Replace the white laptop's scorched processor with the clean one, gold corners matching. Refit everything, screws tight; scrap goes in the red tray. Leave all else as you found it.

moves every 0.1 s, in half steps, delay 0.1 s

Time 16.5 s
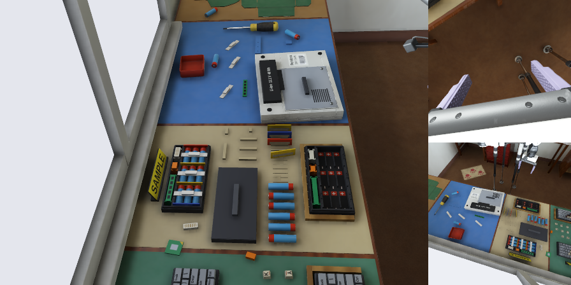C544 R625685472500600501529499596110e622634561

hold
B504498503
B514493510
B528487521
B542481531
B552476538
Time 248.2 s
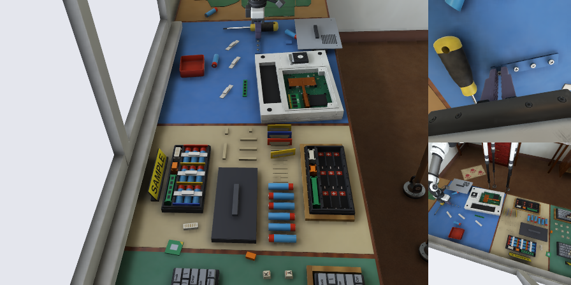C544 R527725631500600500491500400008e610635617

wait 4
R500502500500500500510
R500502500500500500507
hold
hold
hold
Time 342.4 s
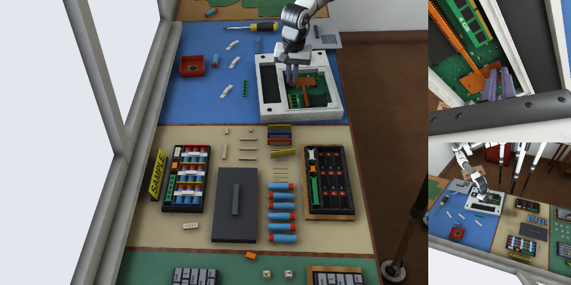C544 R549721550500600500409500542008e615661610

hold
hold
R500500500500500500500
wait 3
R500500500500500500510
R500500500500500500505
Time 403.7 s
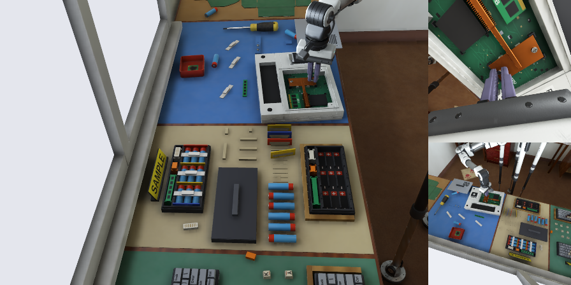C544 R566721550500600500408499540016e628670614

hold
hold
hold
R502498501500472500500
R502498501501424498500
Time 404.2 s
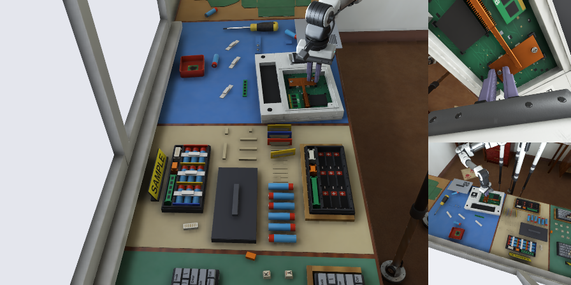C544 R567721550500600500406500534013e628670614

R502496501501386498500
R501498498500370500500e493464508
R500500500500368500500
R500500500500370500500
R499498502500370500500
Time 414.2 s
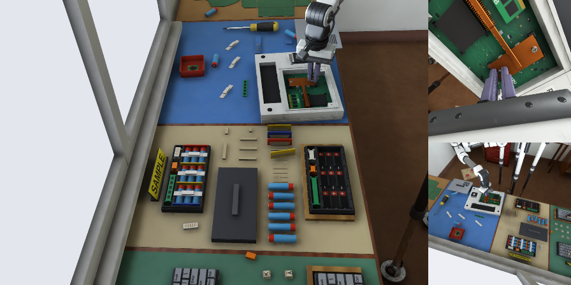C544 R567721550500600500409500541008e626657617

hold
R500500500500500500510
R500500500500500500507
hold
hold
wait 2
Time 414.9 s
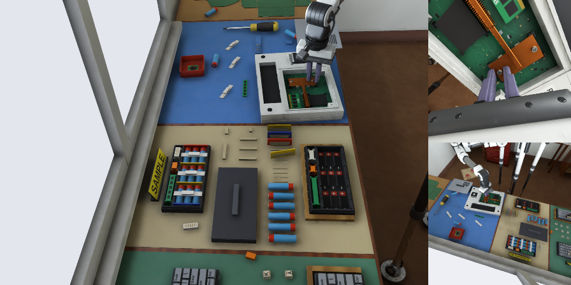C544 R567721550500600500409500541015e626657617

R500494500
R500482500
R500480500
R500488500
hold
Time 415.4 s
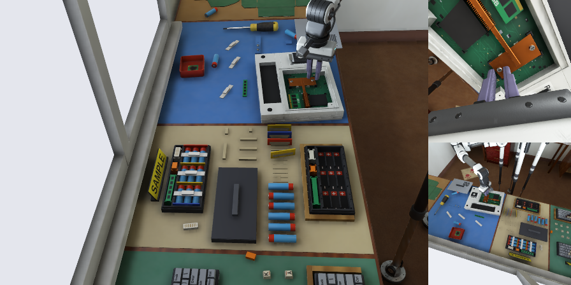C544 R567718550500600500409500541015e626656617

hold
R498486511500472500540
R495474524500444500540
R490474539500422500540
R488486545500414500540e523486510
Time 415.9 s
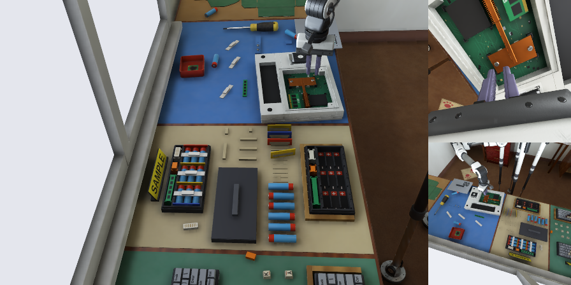C544 R566715554500600500401500511026e628652618

R488494548500408500540e523492510
R489498549501406498500
R488500550503406500500
R488498550502406501500
R488502550500406500500
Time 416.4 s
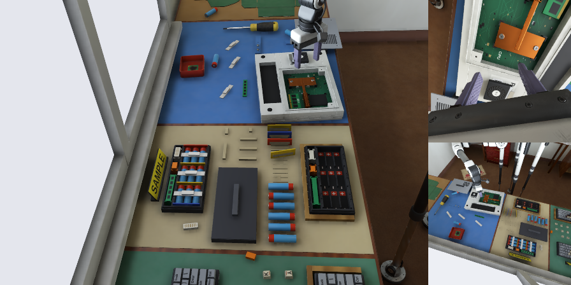C544 R563714566500600500423500436066e634650620

R489500549500406500500
R489502549500406500500
R489502546500408500500
R491504537500428500500
R492506528502452501500
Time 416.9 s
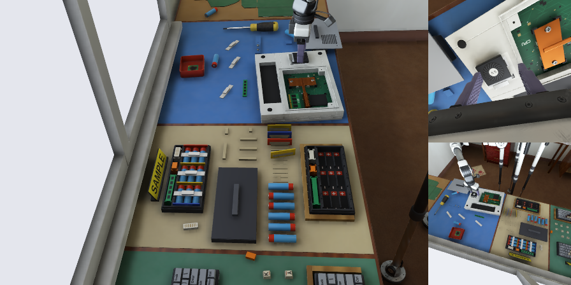C544 R560714577500600500488500401066e638648621

R495506515502476501500
hold
hold
hold
R503508497
R503516497500498500500
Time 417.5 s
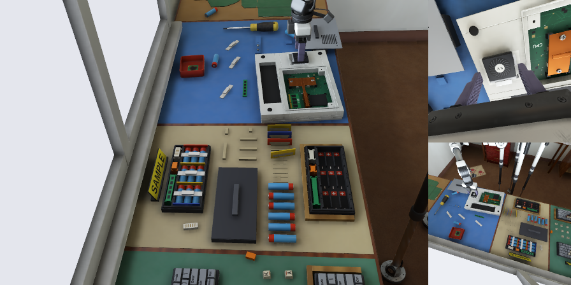C544 R560715579500600500498500400066e638648622

R503522497
R500522500
R500514500
R500506500
hold
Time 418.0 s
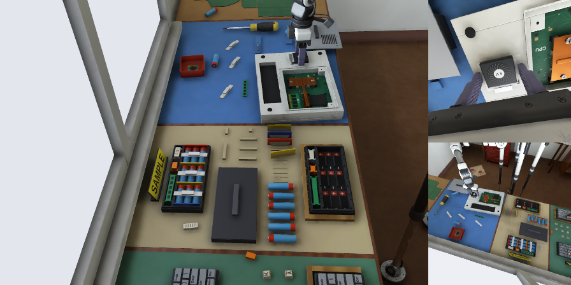C544 R560719579500600500499500400066e638650621

hold
R500500500500500500460
R500500500500500500460
R500500500500500500460
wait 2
R500500500500500500490
R500494500500500500490
R500484500500500500490
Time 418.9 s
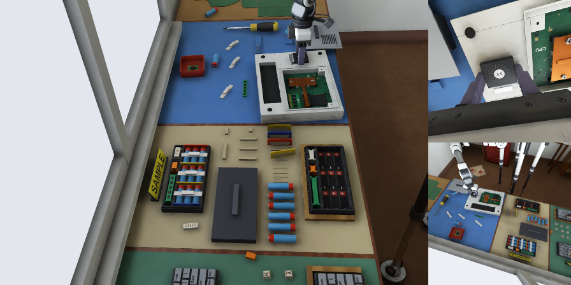C544 R560719579500600500499500400054e638650621

R502472489
R505464470
R508468438
R512480410
R513492390
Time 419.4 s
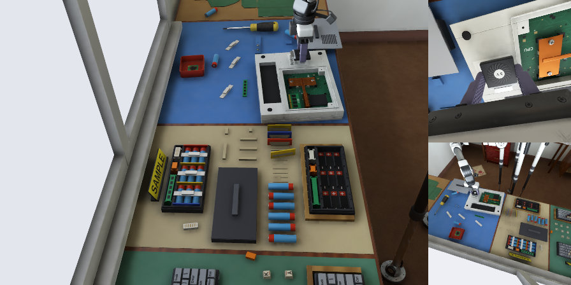C544 R561713571500600500499500400054e634647620

R516498384
R517500383
R518500381
R517504383
R516510387e420516457
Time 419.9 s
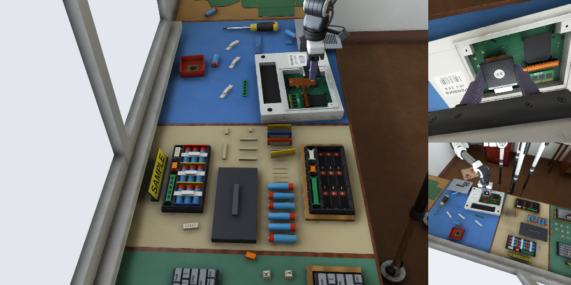C544 R565712542500600501499501400054e616646613

R513522411
R509538447
R504542480
R501532496
R498516499
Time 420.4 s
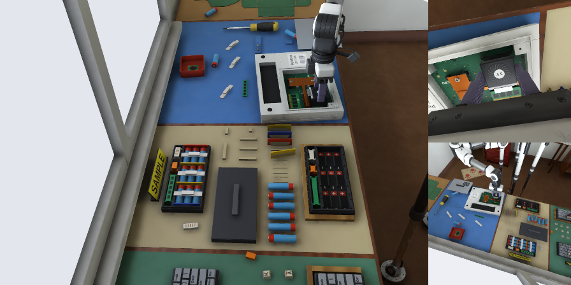C544 R568720527500600500499500400054e606652607

hold
hold
hold
R499500504506502505500
R498502509509502511500
R498504506508500509500
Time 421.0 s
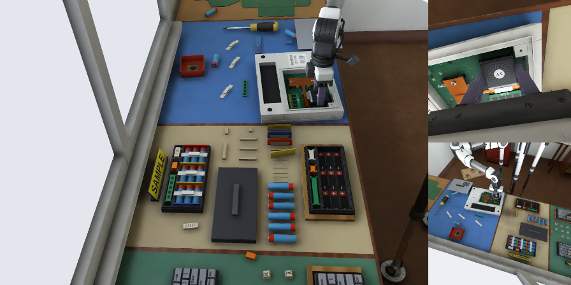C544 R567721527498600503498503400054e605651606

R500506503505500504500
R501506498
R504504495
R503502497495500496500
R501502498492500493500
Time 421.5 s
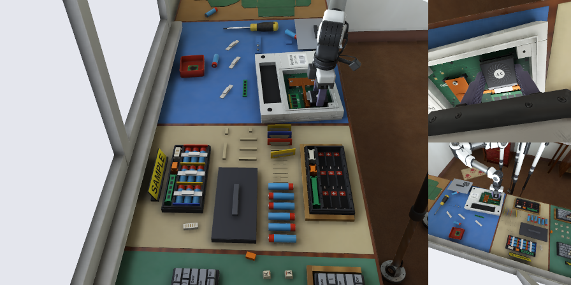C544 R567722527495600506498506400054e605651606

R500504500491500492500
R499504502494500495500
R499504502495500496500
hold
hold
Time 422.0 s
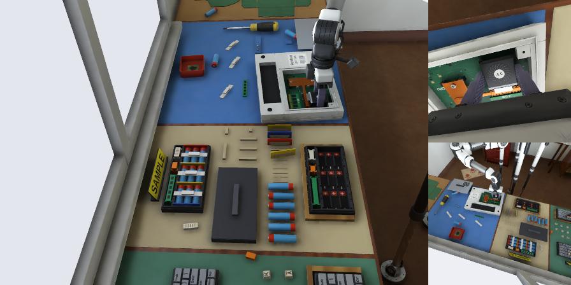C544 R568723527500600500499500400054e607653607

R499506502
R499510502
R499516502
R499518502
R499518502
hold
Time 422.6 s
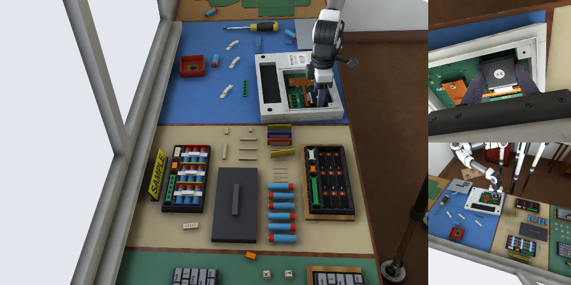C544 R568723527500600500499500400054e607653607

hold
R499512502
R499506502
R499502502
R499496502
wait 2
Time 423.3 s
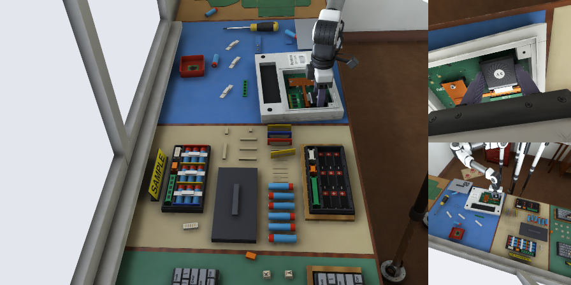C544 R568723527500600500499500400054e607653607

R500500500500500500500
hold
hold
hold
R500500500500500500510
R500500500500500500507
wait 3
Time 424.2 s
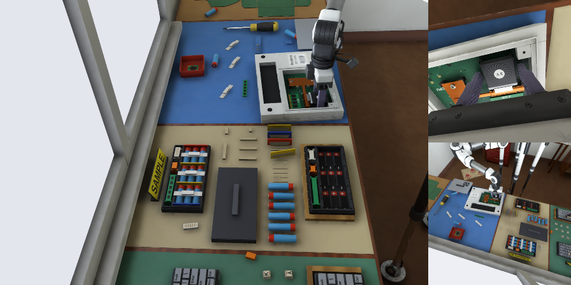C544 R568723527500600500499500400061e607653607

R500488500
R499476502
R499478502
hold
R500498500
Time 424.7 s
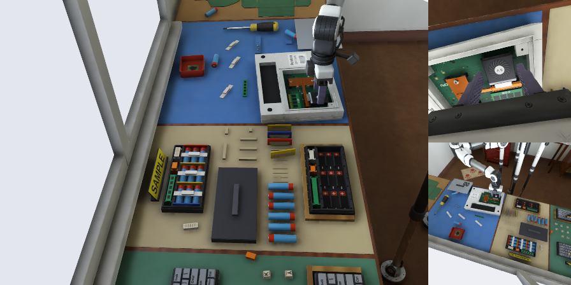C544 R567719527500600500499500400061e607651607

hold
hold
R503482521500486500465
R505464546500468500500
R510466586500454500500
R515482611500446500500
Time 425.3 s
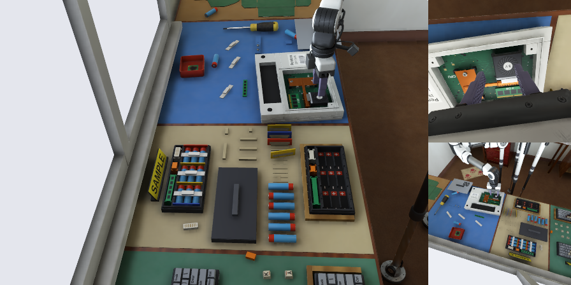C544 R568714536500600500517500401040e614647612

R519496628500442500500
R519500630500440500500e618496544
R519500630503440500500e613498534
R519500630503440500500
R521502629503440500500
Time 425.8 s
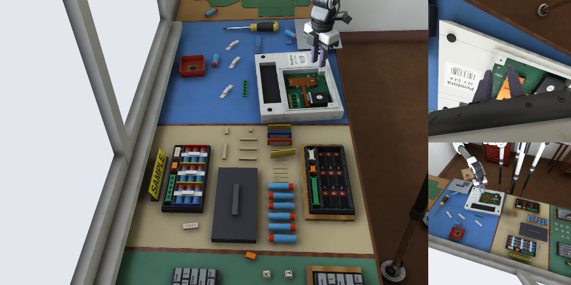C544 R573714567500600500562500422026e643645623

R519500630500440500500
R519500628500440500500
R519500630501442498500e572500502
R519500630501440498500e562502498
R519502628501442498500
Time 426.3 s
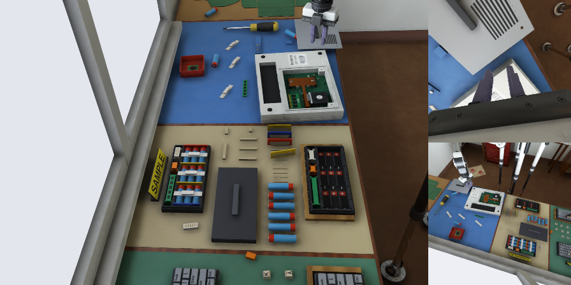C544 R578714599500600500592500462026e664644624

R518504616502446501500
R516506601502456501500
R512520563501472498500
R503528527501486498500
R499520504
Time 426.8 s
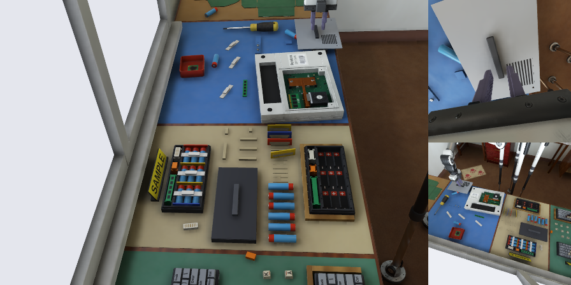C544 R581717620500600500600500492026e670646623

R498508499
hold
hold
R500506497
R500512494
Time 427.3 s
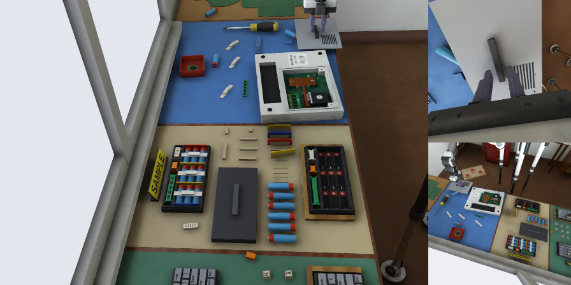C544 R581718620500600500600500493026e670646623

R498518496
R498518499
R500512500
hold
hold
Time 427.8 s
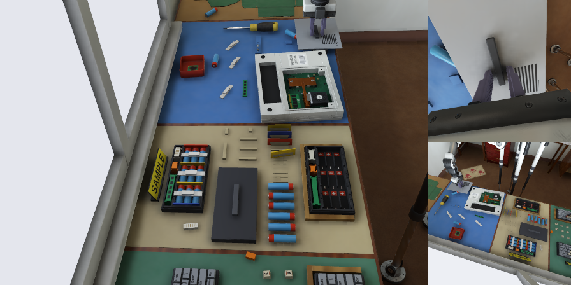C544 R581721619500600500600500493026e669648624

R500500500500500500474
hold
hold
hold
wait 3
R500488500
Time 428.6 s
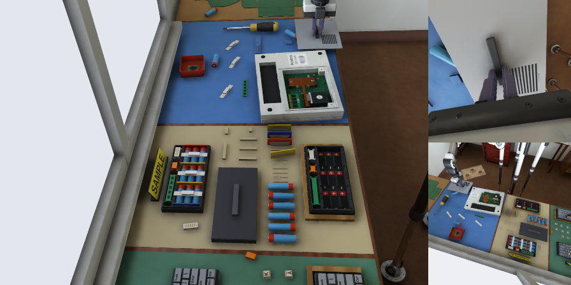C544 R581721619500600500600500493012e669648624

R498474496
R494456479
R488448455500498500500
R479458421
R473478394500498500500
